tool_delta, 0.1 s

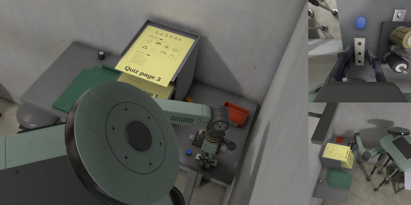R 263 1164 749, -1 100 0, 40 0 92, 39. Base. Camera 1982, 4 75 66, 100 -5 0

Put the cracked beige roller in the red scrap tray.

R500500500500500500507 B500500500
